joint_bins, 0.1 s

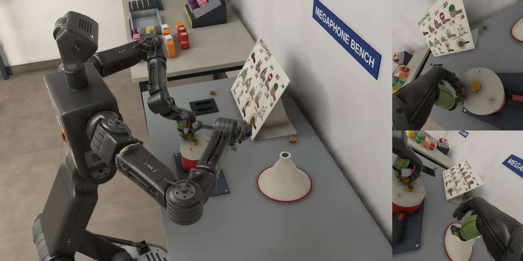R joints 60 75 -59 121 85 -46 -1, 447 -224 203, 15 15 -98, 70 68 21, 19, tips 15 30 124, 24 64 125, 6 64 125, -10 40 66, -21 39 59. L joints 91 11 -106 123 56 -102 134, 371 15 122, 0 0 -100, -93 -37 0, 20, tips 15 -27 125, 24 -62 126, 6 -62 126, -10 -40 66, -22 -39 59. Torso joints 454. Base. Camera -137 -1291 1163, 31 74 -59, 89 -44 -8

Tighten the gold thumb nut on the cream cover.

128 128 128 128 128 128 128 52 128 128 128 128 128 128 128 128 128 128 128 128 128 128 128 132 134 124 134 121 140 113 47 128 127 128 128 128 128 128 128 128 128 128 128 128 128 128 127 128 128 128
